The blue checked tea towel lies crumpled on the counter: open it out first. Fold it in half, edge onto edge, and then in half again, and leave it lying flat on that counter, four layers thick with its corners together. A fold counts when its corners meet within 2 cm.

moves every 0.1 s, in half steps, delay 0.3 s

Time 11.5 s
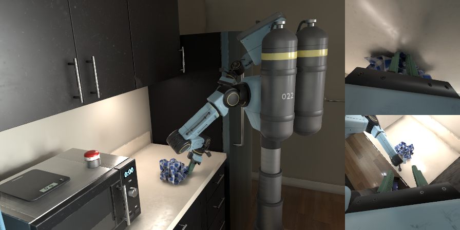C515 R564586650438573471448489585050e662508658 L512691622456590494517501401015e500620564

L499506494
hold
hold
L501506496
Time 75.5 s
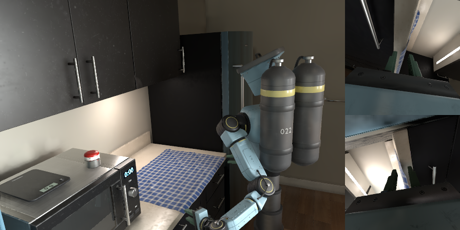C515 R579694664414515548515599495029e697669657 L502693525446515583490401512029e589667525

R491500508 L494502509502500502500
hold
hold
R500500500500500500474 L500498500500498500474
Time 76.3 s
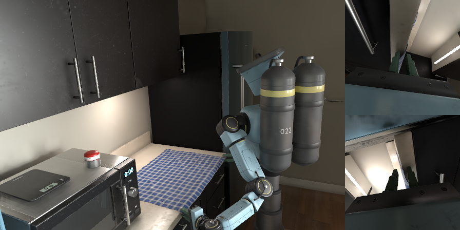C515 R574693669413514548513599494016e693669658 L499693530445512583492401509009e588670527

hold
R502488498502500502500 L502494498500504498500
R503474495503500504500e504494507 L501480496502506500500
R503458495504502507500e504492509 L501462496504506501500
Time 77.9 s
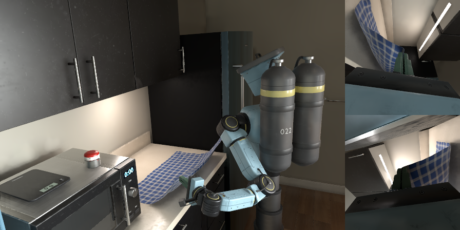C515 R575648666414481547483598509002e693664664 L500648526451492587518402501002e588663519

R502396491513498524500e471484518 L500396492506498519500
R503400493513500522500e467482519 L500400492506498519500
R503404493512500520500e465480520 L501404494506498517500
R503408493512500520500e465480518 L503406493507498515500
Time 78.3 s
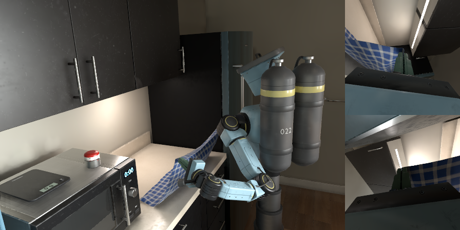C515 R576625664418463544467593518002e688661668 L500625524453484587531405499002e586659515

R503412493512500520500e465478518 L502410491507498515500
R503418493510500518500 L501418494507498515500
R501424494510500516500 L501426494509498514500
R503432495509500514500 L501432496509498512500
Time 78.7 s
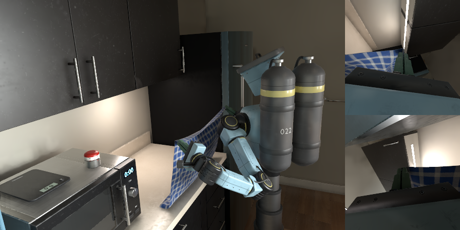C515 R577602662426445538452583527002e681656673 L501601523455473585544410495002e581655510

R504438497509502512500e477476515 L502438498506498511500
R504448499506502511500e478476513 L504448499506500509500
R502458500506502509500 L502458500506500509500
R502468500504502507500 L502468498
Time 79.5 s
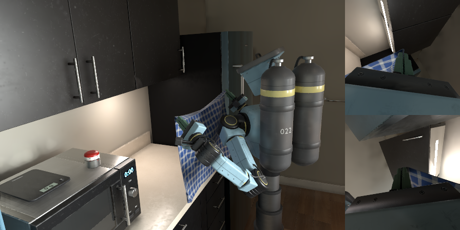C515 R577577661438429533438570536002e670648678 L502577522459460582557418489002e574648504

hold
hold
hold
hold
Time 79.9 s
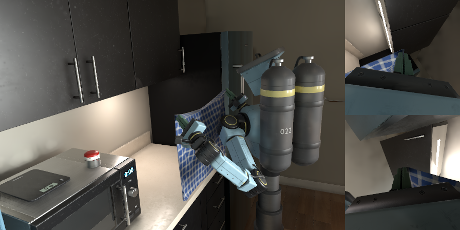C515 R577576661438428532438570536002e670647678 L502576522459459582558419488002e573648504

hold
hold
hold
hold
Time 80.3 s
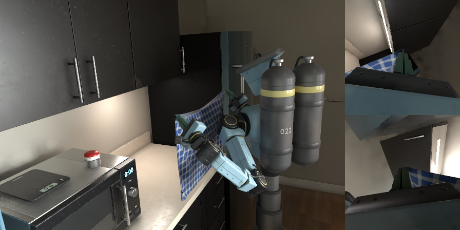C515 R577576661438428532438570536002e670647678 L502576522459459582558419488002e573648504

hold
hold
hold
hold
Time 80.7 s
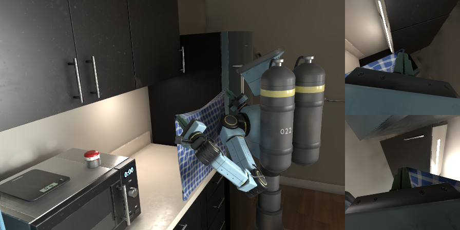C515 R577576661438428532438570536002e670647678 L502576522459459582558419488002e573648504

hold
hold
hold
hold
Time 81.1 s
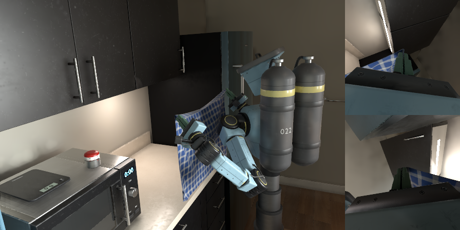C515 R577576661438428532438570536002e670647678 L502576522459459582558419488002e573648504

hold
hold
hold
hold
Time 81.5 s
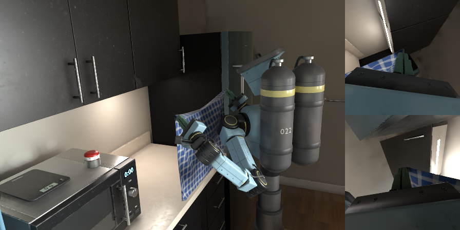C515 R577576661438428532438570536002e670647678 L502576522459459582558419488002e573648504

hold
hold
hold
hold
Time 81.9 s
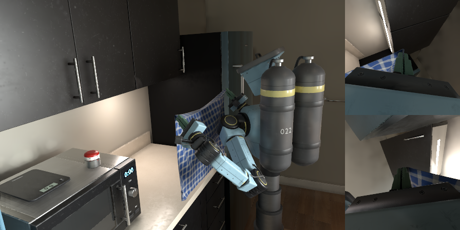C515 R577576661438428532438570536002e670647678 L502576522459459582558419488002e573648504

hold
hold
hold
hold
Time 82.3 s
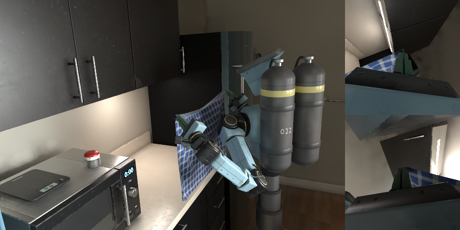C515 R577576661438428532438570536002e670647678 L502576522459459582558419488002e573648504

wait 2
R500502500 L500502500
R500510500498502500500 L500512500502498500500
R500522500495504497500 L500528500504496497500
R496540503491504494500 L498548500505496493500
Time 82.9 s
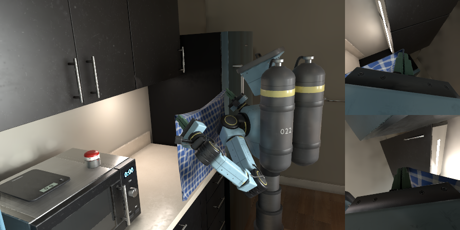C515 R577576661438428532438570536002e670647678 L502576522459459582558419488002e573648504

R493554506488504492500e507524486 L495564503503498487500
R484552510490504492500 L486562509503498487500
R472542514492506491500 L475550516502500489500
R461528520494506491500 L459534521502500491500
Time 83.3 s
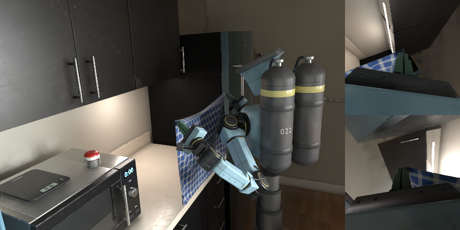C515 R577583661437432537441573534002e670650676 L502584522456458579555417487002e576652506

R450518527494508491500 L449520527
R442516533494508491500 L440516533501500496500
R436522536496508491500 L434520536501500494500
R432530537495508487500e456488497 L432530537500500492500
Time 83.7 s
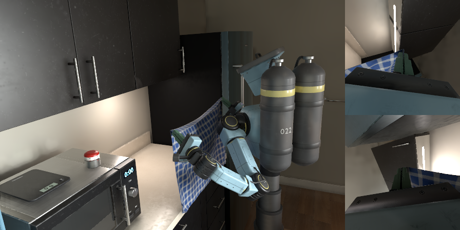C515 R570591664434438543447579532002e668653674 L495593525453460579549414486002e578656510

R430540537493510485500e456488497 L432538537500500490500
R434550534490510484500 L434548534499500488500
R440558533490508482500 L438556534499500486500
R449558529490508484500 L447558530497498486500
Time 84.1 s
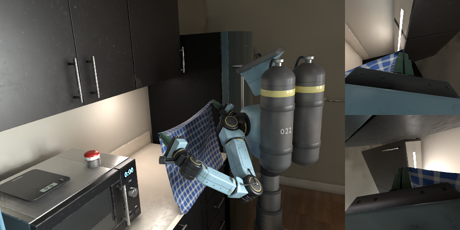C515 R558595671433444549454583532002e659652673 L483597532451462579545412485002e570657509

R456556526491508486500 L456554526497498486500
R465546518491506488500 L467544517498498490500
R476532511494504491500 L478532511498498492500
R489516506 L489516506
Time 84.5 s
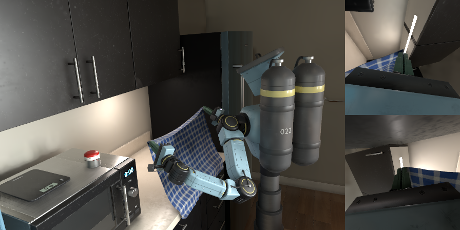C515 R544608679430457558468590529002e651652670 L468610540448468579536408486002e564659510

hold
R502500500500500498500
R500500500
hold
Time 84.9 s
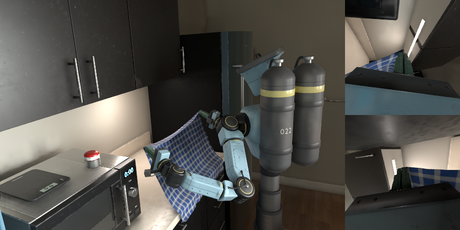C515 R539614681430463561473593526002e647653668 L464616542445471579532406487002e562660511

hold
hold
hold
hold
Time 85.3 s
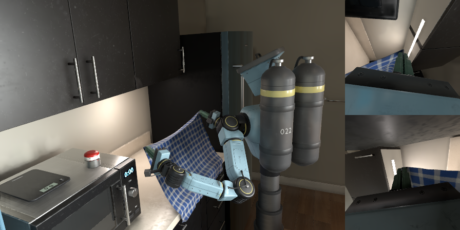C515 R539614681430464561474593526002e647653668 L464616542445471579532406487002e562660511

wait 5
R493500504500500498500 L491488504506494501500
R483500506 L482476510509490504500
R475500509499500496500 L475468516508486509500
R474500512499500496500e484482503 L471464516504484511500
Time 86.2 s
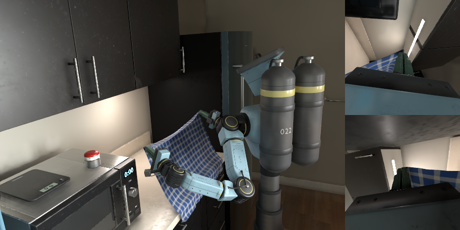C515 R539614681429464561474593526002e647653668 L464615542445470578532406487002e562660511

R477500515499500496500 L471462516501484512500
R478498513499500496500 L473464516497484513500
R482498510499500496500 L478472511496486511500e477502505
R485500507 L485480507496488509500e484502503
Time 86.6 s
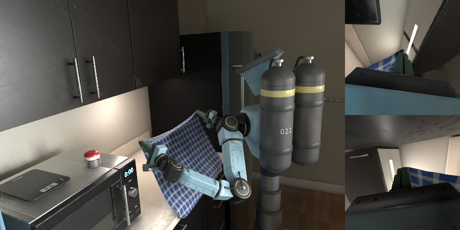C515 R534614684429465561476594526002e644650668 L458608546440463571539409486002e559661513

L493488504497492505500e492500502
hold
hold
hold
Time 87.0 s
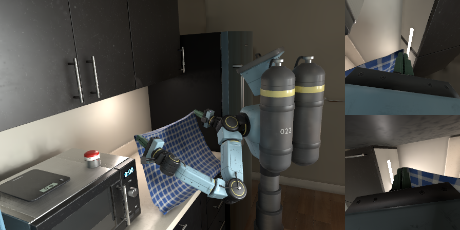C515 R530614686428467561478594525002e641648668 L454603548436461566547412493002e554661513

hold
hold
hold
hold
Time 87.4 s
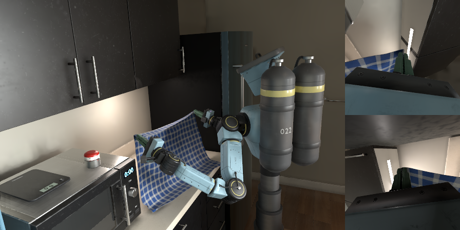C515 R530614686428467561478594525002e641648668 L454602548435461566547412494002e554661513

hold
hold
hold
hold
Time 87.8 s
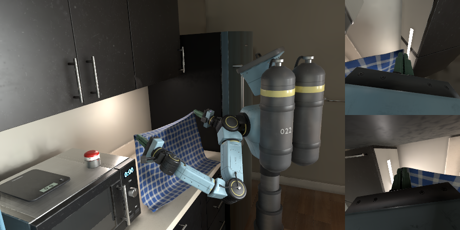C515 R530614686428467561478594525002e641648668 L454602548435461566547412494002e554661513

hold
hold
hold
hold
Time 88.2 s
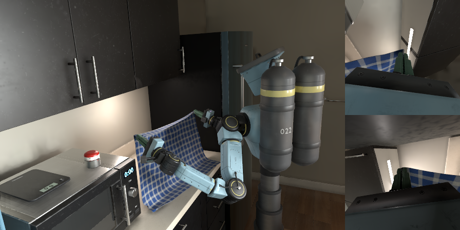C515 R530614686428467561478594525002e641648668 L454602548435461566547412494002e554661513

hold
hold
hold
R504484499500500502500 L505488497504504499500
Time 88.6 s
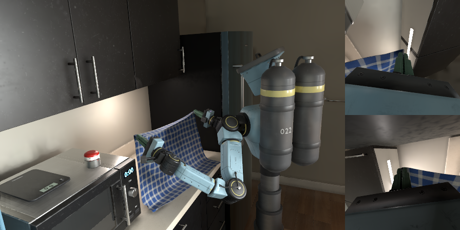C515 R530614686428467561478594525002e641648668 L454602548435461566547412494002e554661513

R511466496501500506500 L514476491508508498500
R526442488504500511500 L527460484509508502500
R539424482505500515500 L540448477508506507500
R548416476506500519500e511488514 L551440473502504510500
R555416472508498521500e515488515 L559440469498504511500
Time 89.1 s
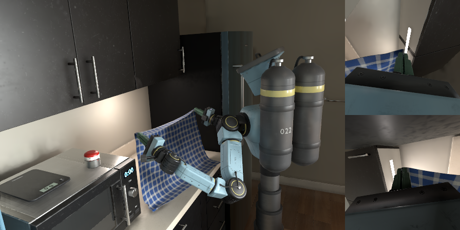C515 R532609685429464561476593526002e641647668 L456599547438459567546412489002e554661512

R561424469510496520500e522492516 L564446466498502511500
R565432468510494518500 L566452464498500511500
R566444466510494516500 L566460464498500509500
R564454466509494514500 L564468466500500508500
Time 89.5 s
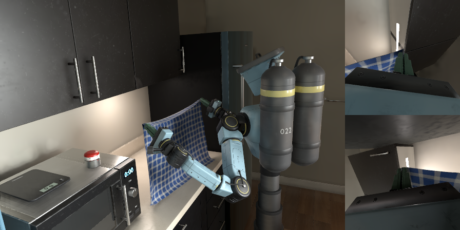C515 R543591679434452557462588530002e644645671 L467587541443455568551415487002e557658510

R559468469507494513500 L558478467
R552478475504496511500 L551484473501500504500
R543486479504496507500 L543490479
R531492483503496505500 L531494483498500502500
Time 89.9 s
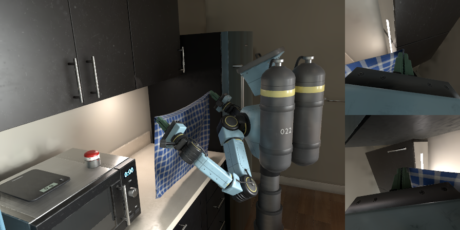C515 R557580672437441551451581534002e650645674 L482579533445452568556418488002e564656508

R520498490e515502505 L520496488
R513500493e511498506 L513498493
R505500497500500502500 L505500497
hold
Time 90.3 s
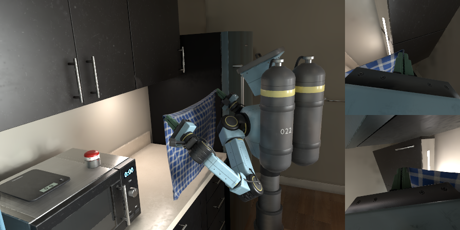C515 R566577668439437548446577534002e656647675 L490577529446452569557419489002e570656508

hold
L500500500
hold
hold
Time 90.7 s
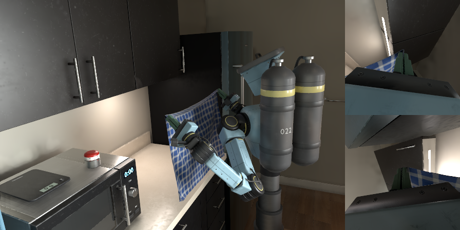C515 R567577667440436547446577534002e657647676 L491577528446452569558419489002e571656508

hold
hold
hold
hold
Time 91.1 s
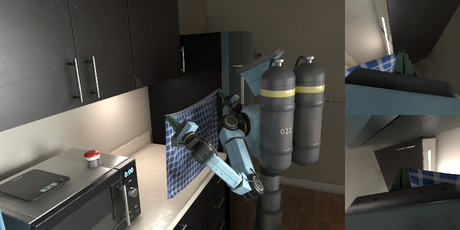C515 R567577667440436548446577534002e657647675 L491577528446452569558419489002e571656508

hold
hold
hold
hold
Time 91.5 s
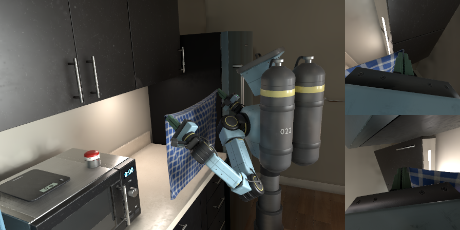C515 R567577667440436548446577534002e657647675 L491577528446452569558419489002e571656508

hold
hold
hold
hold
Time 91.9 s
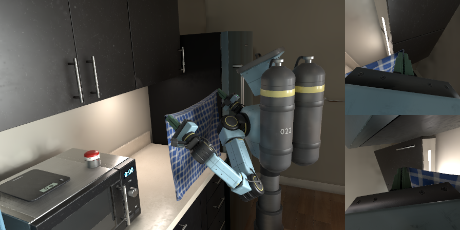C515 R567577667440436548446577534002e657647675 L491577528446452569557419489002e571656508

hold
hold
hold
hold
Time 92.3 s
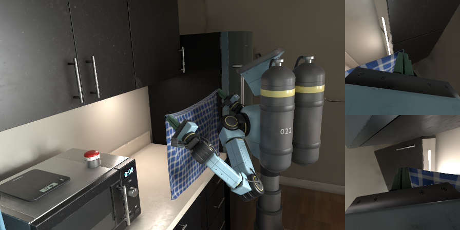C515 R567577667440436548446577534002e657647675 L491577528446452569557419489002e571656508

hold
hold
hold
hold
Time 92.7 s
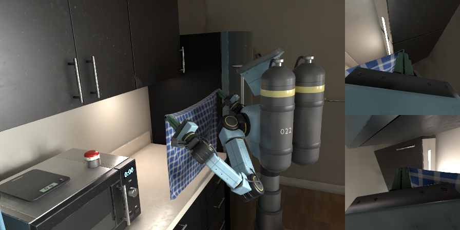C515 R567577667440436548446577534002e657647675 L491577528446452569558419489002e571656508

hold
hold
hold
hold
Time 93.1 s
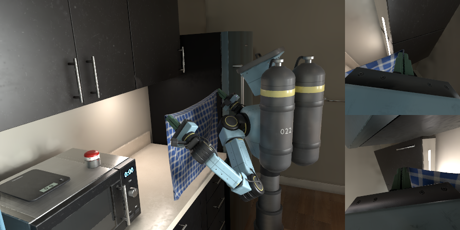C515 R567577667440436548446577534002e657647675 L491577528446452569558419489002e571656508

hold
hold
hold
hold
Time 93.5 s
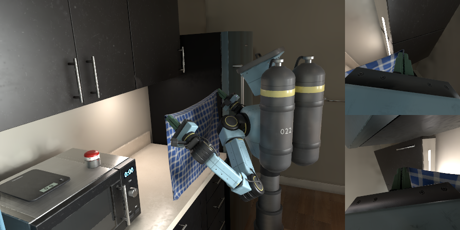C515 R567577667440436548446577534002e657647675 L491577528446452569558419489002e571656508

hold
hold
hold
hold
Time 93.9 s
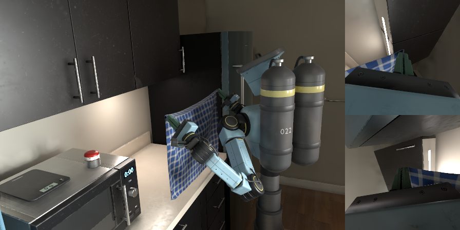C515 R567577667440436548446577534002e657647675 L491577528446452569558419489002e571656508

hold
hold
hold
hold
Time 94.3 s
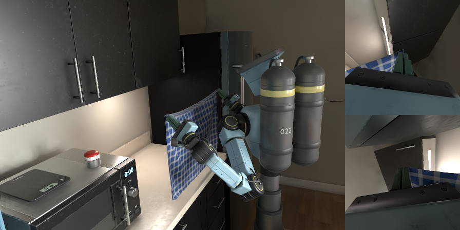C515 R567577667440436548446577534002e657647675 L491577528446452569558419489002e571656508

hold
hold
hold
hold
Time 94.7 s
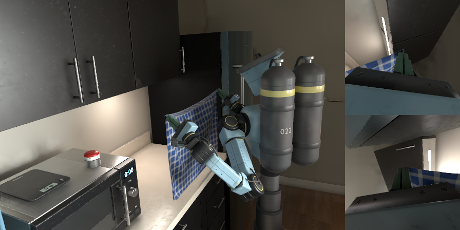C515 R567577667440436548446577534002e657647675 L491577528446452569558419489002e571656508

hold
hold
hold
R493508506500502498500 L491512504500498500500
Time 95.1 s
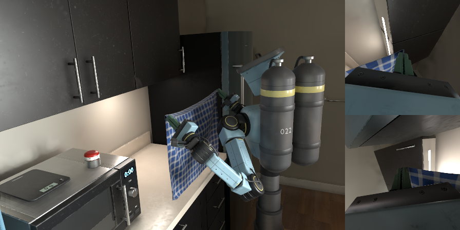C515 R567577667440436548446577534002e657647675 L491577528446452569558419489002e571656508

R482518510499504494500 L482524510
R470534514496504491500 L473536516498498498500
R463544520494504489500 L463546520497498495500
R456554524493504485500 L456556524496498491500
R450560525492504483500 L450562527496498489500
